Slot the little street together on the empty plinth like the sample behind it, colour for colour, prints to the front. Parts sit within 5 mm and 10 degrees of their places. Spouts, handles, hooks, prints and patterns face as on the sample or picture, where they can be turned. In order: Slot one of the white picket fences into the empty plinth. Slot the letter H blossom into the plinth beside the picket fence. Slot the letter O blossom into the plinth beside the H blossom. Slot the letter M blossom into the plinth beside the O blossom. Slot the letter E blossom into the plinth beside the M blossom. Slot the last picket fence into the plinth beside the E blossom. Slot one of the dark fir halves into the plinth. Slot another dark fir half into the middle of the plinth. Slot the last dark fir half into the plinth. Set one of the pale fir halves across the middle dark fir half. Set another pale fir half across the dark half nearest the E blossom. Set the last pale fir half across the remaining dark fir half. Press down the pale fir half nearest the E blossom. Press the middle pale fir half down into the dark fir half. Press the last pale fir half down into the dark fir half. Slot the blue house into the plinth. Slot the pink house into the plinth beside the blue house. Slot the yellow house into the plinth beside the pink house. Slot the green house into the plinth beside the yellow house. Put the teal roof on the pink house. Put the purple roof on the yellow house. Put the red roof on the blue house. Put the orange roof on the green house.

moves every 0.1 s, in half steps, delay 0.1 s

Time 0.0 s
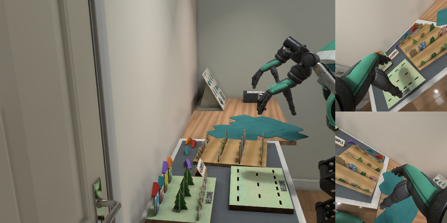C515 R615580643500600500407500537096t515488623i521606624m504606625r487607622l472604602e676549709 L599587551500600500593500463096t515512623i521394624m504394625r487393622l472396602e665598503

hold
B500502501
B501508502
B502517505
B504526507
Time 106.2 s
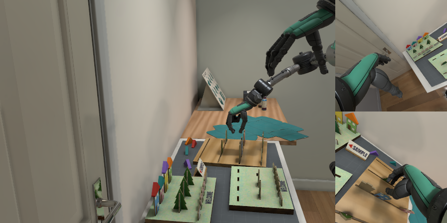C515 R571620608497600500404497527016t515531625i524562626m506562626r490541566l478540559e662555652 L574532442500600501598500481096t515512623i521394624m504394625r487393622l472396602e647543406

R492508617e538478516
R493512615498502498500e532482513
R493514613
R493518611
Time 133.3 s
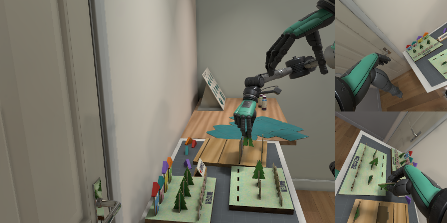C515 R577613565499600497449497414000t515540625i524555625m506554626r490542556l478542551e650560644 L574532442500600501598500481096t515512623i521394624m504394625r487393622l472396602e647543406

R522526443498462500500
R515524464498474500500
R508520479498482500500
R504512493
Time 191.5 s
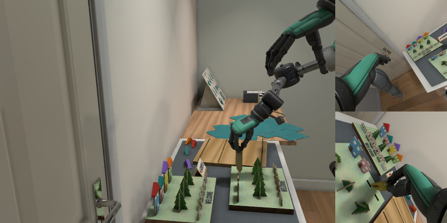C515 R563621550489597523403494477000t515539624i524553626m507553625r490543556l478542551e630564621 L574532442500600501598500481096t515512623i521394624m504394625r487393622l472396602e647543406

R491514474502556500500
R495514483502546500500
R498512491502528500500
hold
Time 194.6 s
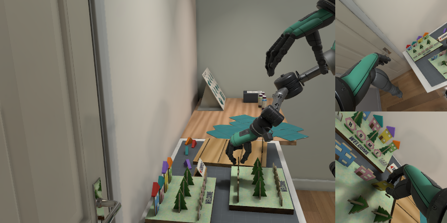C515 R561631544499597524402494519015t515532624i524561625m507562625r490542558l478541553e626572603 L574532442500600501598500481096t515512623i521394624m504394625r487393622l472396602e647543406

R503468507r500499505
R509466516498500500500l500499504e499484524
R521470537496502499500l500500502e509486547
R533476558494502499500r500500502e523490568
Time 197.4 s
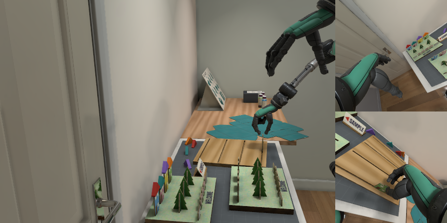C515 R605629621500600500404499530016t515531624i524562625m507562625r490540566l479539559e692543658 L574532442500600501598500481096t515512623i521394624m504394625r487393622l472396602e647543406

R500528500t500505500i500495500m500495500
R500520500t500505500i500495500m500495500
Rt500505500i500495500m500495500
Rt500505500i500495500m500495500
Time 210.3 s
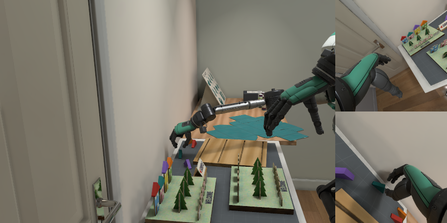C515 R508641620487593533401484506023t515528624i524566625m506566625r490540566l479539559e620593625 L574568442501600500598500481096t515512623i521394624m504394625r487393622l472396602e634590411

R502500502500500500500
hold
R500500500
R500504500
R502508500
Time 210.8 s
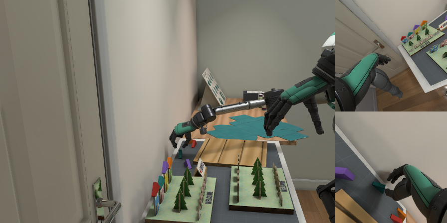C515 R507641620486593535402483505023t515528624i524566625m506566625r490540566l479539559e620593625 L574568442501600500598500481096t515512623i521394624m504394625r487393622l472396602e634590411

R502514500
R502518500
R500526500
R500532500t500503500i500497500m500497500
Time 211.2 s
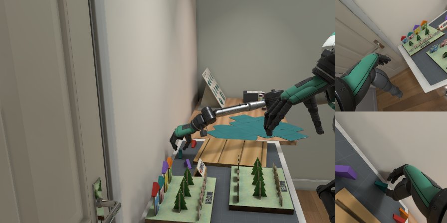C515 R508644620486593535402483506023t515528624i524566625m506566625r490540566l479539559e620594625 L574568442501600500598500481096t515512623i521394624m504394625r487393622l472396602e634590411

R500530500t500505500i500495500m500495500
R502522500i500495500m500495500
R500508500502500502500t500504500i500495500m500495500
Rt500504500i500495500m500495500
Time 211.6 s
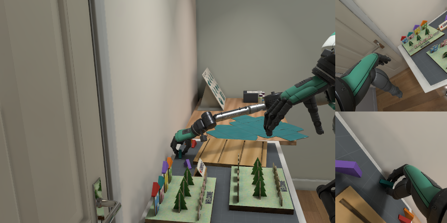C515 R508650620486593535402483505015t515532624i524561625m506562625r490540566l479539559e620596623 L574568442501600500598500481096t515512623i521394624m504394625r487393622l472396602e634590411

Rt500504500i500495500m500495500
R502500500t500501500i500498500m500499500
Rt501505499i499498499m500498499
Rt501511496i499496498m500496497r500500497l501501498
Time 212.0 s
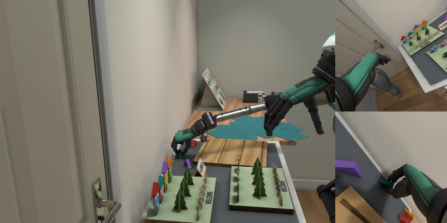C515 R508650620485592535402482505011t515533625i524558626m506559626r490540566l479539559e620597623 L574568442500600500598500481096t515512623i521394624m504394625r487393622l472396602e634590411

Rt501514495i498494497m499494496
Rm499494497l501501497
R500498500i499493498m499493498r500500497l501500497
R500488498
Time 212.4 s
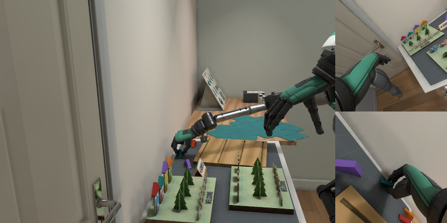C515 R508650620485592535402482505009t515535624i523558625m506558625r490540563l479540557e620597624 L574568442501600500598500481096t515512623i521394624m504394625r487393622l472396602e634590411

R501474494r500500497l500500498
R508460483r500500497l500500498
R517454469
R527450448498502500500m500494497r500501497l500501498
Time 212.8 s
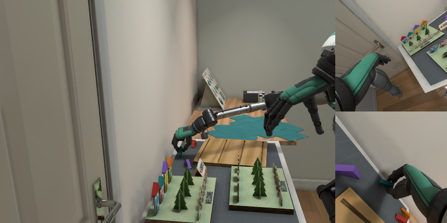C515 R509644618485592535402482505009t515534624i524557625m506558625r491540559l479540554e621595625 L574568442501600500598499481096t515512623i521394624m504394625r487393622l472396602e634590411

R535450430
R542452417500504500500e499486506
R545458411r499501499l500501499
R548462408500504498500
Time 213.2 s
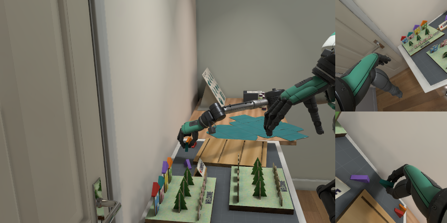C515 R516635604485592535402482507009t515534624i524557625m506558625r491541557l479541552e622593628 L574568442501600500598499481096t515512623i521394624m504394625r487393622l472396602e634590411

R548466406
R548468404r500501499l500501499
R548472404500502500500
R548474404500504500500e477494465
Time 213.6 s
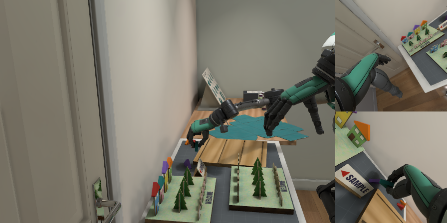C515 R526628585486593535402482509009t515534624i524557625m506558625r490542556l478542551e620593625 L574568442501600500598499481096t515512623i521394624m504394625r487393622l472396602e634590411

R548476404500504498500e474492458
R549478402500504498500e475494452
R549480402e476498448
R549482402500502500500e475498444
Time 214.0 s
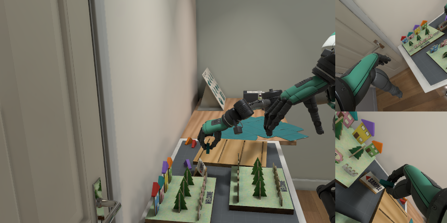C515 R535624568487593536402482511009t515534624i524557625m506558625r490542556l478542551e615592617 L574568442501600500598499481096t515512623i521394624m504394625r487393622l472396602e634590411

R548486404500504500500
R548488404
R548490404
R548494406500502498500
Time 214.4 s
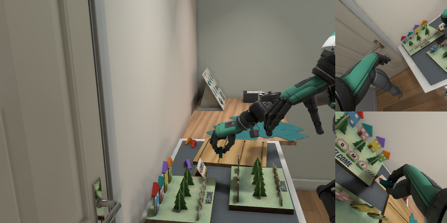C515 R545621548488593536403482513009t515534624i524557625m506558625r490542556l478542551e611592605 L574568442501600500598499481096t515512623i521394624m504394625r487393622l472396602e634590411

R547500412e488486430
R540506425500504500500e487470442
R531512441e490464457
R520518463e493476472
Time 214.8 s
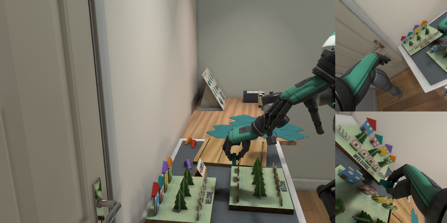C515 R555621529489592536403482515009t515534624i524557625m506558625r490542556l478542551e608589591 L574568442501600500598500481096t515512623i521394624m504394625r487393622l472396602e634590411

R510516480e497486485
R504512493e499496494
hold
hold
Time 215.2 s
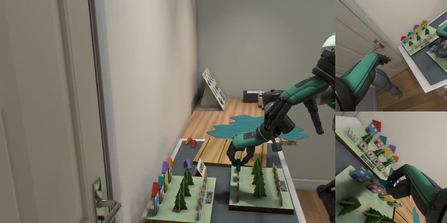C515 R557624525489593536403482515009t515534624i524557625m506558625r490542556l478542551e607586587 L574568442501600500598500481096t515512623i521394624m504394625r487393622l472396602e634590411

hold
R499510504497502493500
R497518505494504489500e500498502
R497518505494504489500e498490502
R497512504498504491500e498488500
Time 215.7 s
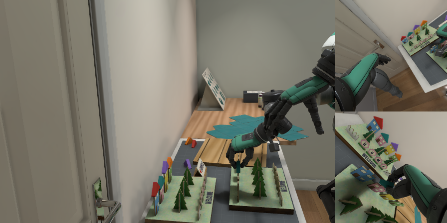C515 R557627525494594534402488517009t515534624i524557625m506558625r490542556l478542551e607586587 L574568442501600500598500481096t515512623i521394624m504394625r487393622l472396602e634590411

R500510502e500496500
R500510500
R502510500
R502510500
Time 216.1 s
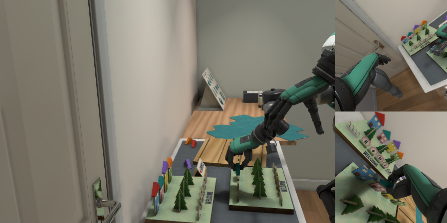C515 R557629525497594534402491519009t515534624i524557625m506558625r490542556l478542551e607585587 L574568442500600500598500481096t515512623i521394624m504394625r487393622l472396602e634590411

hold
R500504500
hold
hold
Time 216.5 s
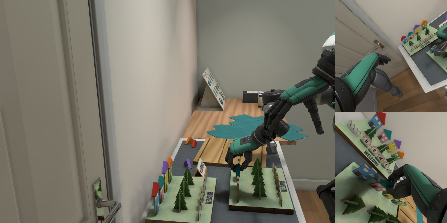C515 R557630525497594534402491518009t515534624i524557625m506558625r490542556l478542551e607586587 L574568442501600500598500481096t515512623i521394624m504394625r487393622l472396602e634590411

R502504500500500502500t502516495i498493497m500493497
R502508498499500504500t503517495i498492497
R502512498t503517494
R502510500
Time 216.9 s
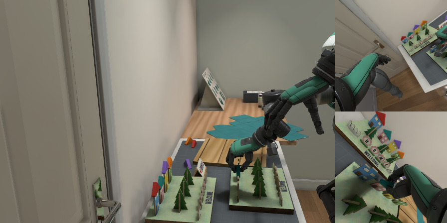C515 R557631525496594534402489519008t515534624i523557625m507558625r490542556l478542551e607586587 L574568442500600500598500481096t515512623i521394624m504394625r487393622l472396602e634590411

R502508500
R500508500500500500500
hold
hold
R500504500t502513496i499494498m499494498
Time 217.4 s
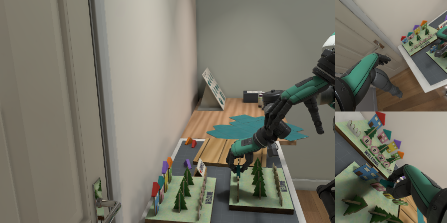C515 R557631525495594534402488519008t514535624i523557625m507558625r490542556l478542551e607587587 L574568442500600500598500481096t515512623i521394624m504394625r487393622l472396602e634590411

R500502500t501504499i500498499m500498499
Rt500499500i500501500m500501500
Rt500499500i500501500
Rt500498500i500502500m500502500
Rt500498500i500502500m500502500
Rt501495500i500506500m500506500r500499501l500499501
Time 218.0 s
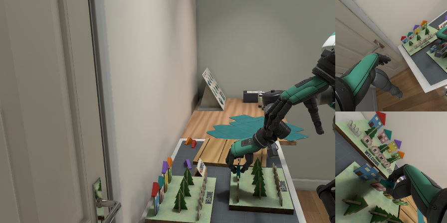C515 R557631525496594534402489518012t514532624i524559625m507559625r490542556l478542551e607587587 L574568442501600500598500481096t515512623i521394624m504394625r487393622l472396602e634590411

Ri500506500r500497503l500500503
Rt501497500r500498506l500499504
R500496500l501498506
R500488500
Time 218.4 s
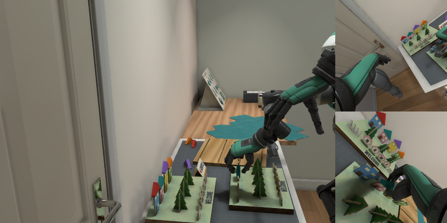C515 R557631525496594534402489518022t515528624i524565625m507565625r490540559l478542553e607587587 L574568442500600500598500481096t515512623i521394624m504394625r487393622l472396602e634590411

R500476500r500500502l500499502
R500466502r500500502l500500502e495470505
R496460507498496500500r500500502e493456513
R485462525496492499500r500500502e497462536
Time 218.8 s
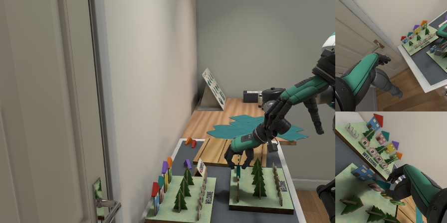C515 R557626525495594534402489518023t515528624i524566625m507565625r490540563l478540558e607584587 L574568442501600500598500481096t515512623i521394624m504394625r487393622l472396602e634590411

R470470547492490498500r500500502l501499501
R457482569490486498500
R448492583488482498500
R443502590486480497500
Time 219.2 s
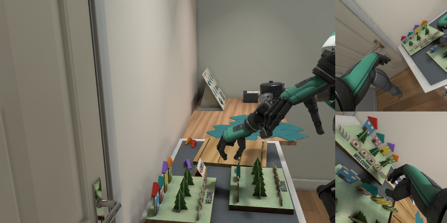C515 R551621535494596528401490510023t515528624i524566625m507565625r490540566l479539560e607579598 L574568442500600500598500481096t515512623i521394624m504394625r487393622l472396602e634590411

R440510592486480497500
R440514592489480496500
R440518592489482496500
R440520592487482495500
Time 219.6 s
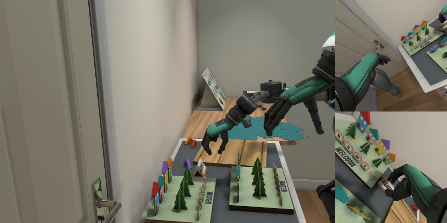C515 R540623551493598520400493498023t515528624i524566625m507565625r490540566l479539560e612581615 L574568442500600500598500481096t515512623i521394624m504394625r487393622l472396602e634590411

R442524592487480495500
R442528592487480495500
R443532590489480496500
R446534583489482496500
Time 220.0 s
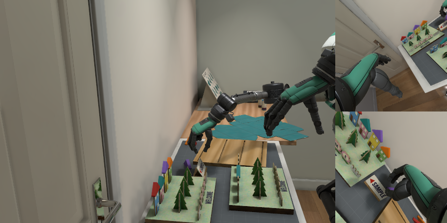C515 R526629572496599509401497484023t515528624i524566625m507565625r490540566l479539560e618585625 L574568442500600500598500481096t515512623i521394624m504394625r487393622l472396602e634590411

R450538575489482496500
R459538561491484496500
R470538547495488497500
R482532529496492497500
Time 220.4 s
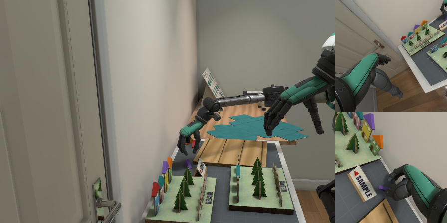C515 R516636586499600502404499472023t515528624i524566625m507565625r490540566l479539560e618588625 L574568442500600500598500481096t515512623i521394624m504394625r487393622l472396602e634590411

R491528514496494497500
R497514505
R500504502
hold
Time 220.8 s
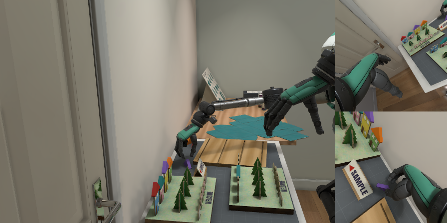C515 R515641589500600500405500469023t515528624i524566625m507565625r490540566l479539560e617590622 L574568442501600500598500481096t515512623i521394624m504394625r487393622l472396602e634590411

hold
R499512504
R499524506500500502500
R499534506
R499536504500502502500t500502500i500498500m500497500
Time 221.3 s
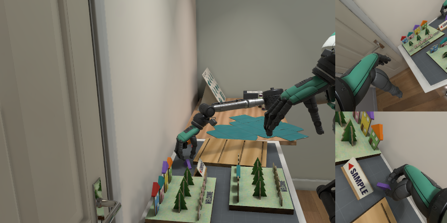C515 R514644589499600500405499469023t515528624i524566625m507565625r490540566l479539560e618592622 L574568442501600500598500481096t515512623i521394624m504394625r487393622l472396602e634590411

R500530502t500504500i500496500m500495500
R500522500t500504500i500496500m500495500e501502496
Rt500504500i500495500m500495500
Rt500504500i500495500m500495500
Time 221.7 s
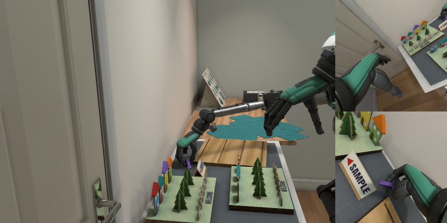C515 R514650590499600500405499470016t515531624i524562625m507561625r490540566l479539560e618594621 L574568442501600500598500481096t515512623i521394624m504394625r487393622l472396602e634590411

R502500500i500495500m500495500
Rt500499500i500495500m500499500
Rt500502499i500499499m500499499
Rt500507498i499498499m499497498r500500499l500500499
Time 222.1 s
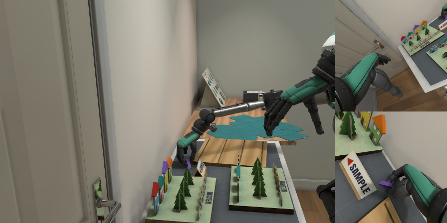C515 R514650590499600500405499470011t515531625i524557626m507558626r490540566l479539560e618593621 L574568442501600500598500481096t515512623i521394624m504394625r487393622l472396602e634590411

Rt501513497i499497499m499495498r500500497l500500497
Rt501514496i499495498m499494497
R500498500r500500497l501500497
R500488500i499493498m500493497r500500497l501501497
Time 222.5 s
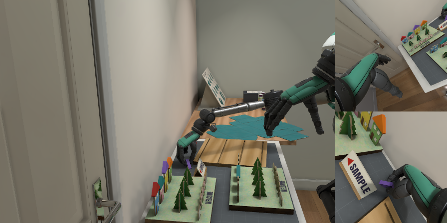C515 R514650590499600500405499470009t515534624i524558625m506557625r490540563l479539557e618593621 L574568442501600500598500481096t515512623i521394624m504394625r487393622l472396602e634590411

R500472500500502500500
R502448498500508500500r500500497l500500498
R505432495500512500500r500501497l500500498
R513412486500514500500
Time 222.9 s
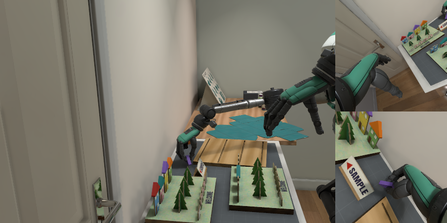C515 R514643589499600500404499473009t515534624i524557626m507557625r490540560l479539554e618592623 L574568442501600500598499481096t515512623i521394624m504394625r487393622l472396602e634590411

R523404478500516498500
R536400463500518498500r499501498l500501498e504456521
R549408451498520498500e506458522
R562424439498520498500e507466518
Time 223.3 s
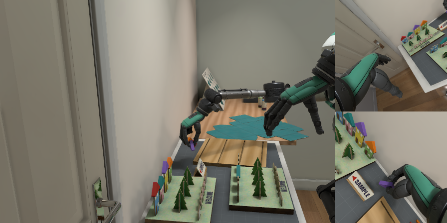C515 R520624584499600500401499485009t515534624i524557626m507557625r490541557l479540552e619584627 L574568442501600500598499481096t515512623i521394624m504394625r487393622l472396602e634590411

R571440433500520498500r500502499l500501499e504474509
R577456424500520498500e502480502
R580472418500518498500e495486495
R582490417498518498500e490494488
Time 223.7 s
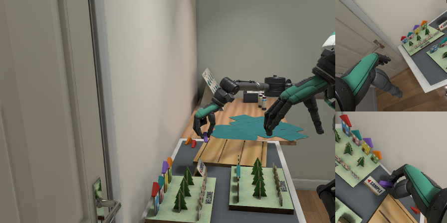C515 R535612570499600499400499499009t515534624i524557626m507557625r490543556l478541551e620578630 L574568442501600500598500481096t515512623i521394624m504394625r487393622l472396602e634590411

R584500417499518496500e486498481
R582510419501520496500e481502472
R577520422500518498500e478508467
R567526434500516498500e480510467
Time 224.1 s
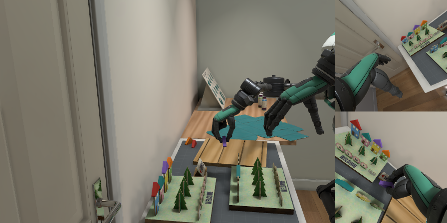C515 R551613554500600499401500512009t515534624i524557626m507557625r490543556l478541551e618578627 L574568442501600500598499481096t515512623i521394624m504394625r487393622l472396602e634590411

R553530450500512498500e484512470
R534528466500508498500
R521524480498506498500
R510516492
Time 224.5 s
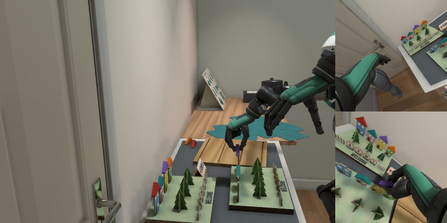C515 R561618545501600499402501520009t515534624i524557626m507557625r490543556l478541551e615580621 L574568442501600500598500481096t515512623i521394624m504394625r487393622l472396602e634590411

hold
hold
hold
R500504502501498506500
R500508502502498511500
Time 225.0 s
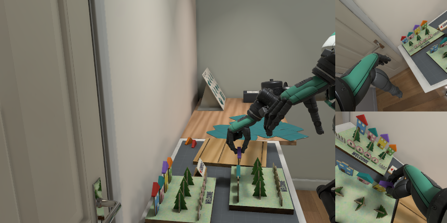C515 R561620544501600498402501521009t515534624i524557626m507557625r490543556l478541551e614581620 L574568442501600500598500481096t515512623i521394624m504394625r487393622l472396602e634590411

R500508500502498511500
R500506500500498508500
R500508500
R500512502
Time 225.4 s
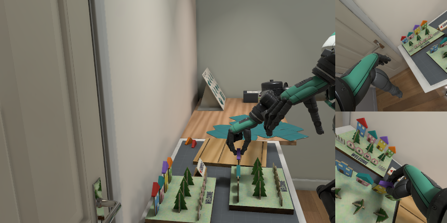C515 R561622544494600499402494520009t515534624i524557626m507557625r490543556l478541551e615582621 L574568442501600500598500481096t515512623i521394624m504394625r487393622l472396602e634590411

R500512500
R500512502
R500512500
R500512500500500498500
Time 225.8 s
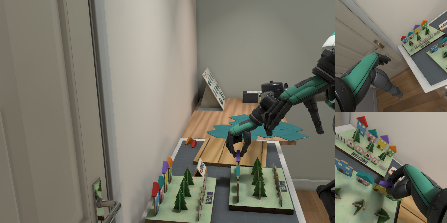C515 R561624545494600499402494520008t515534624i524557626m507557625r490543556l478541551e615583622 L574568442500600500598500481096t515512623i521394624m504394625r487393622l472396602e634590411

R500510500
hold
hold
hold
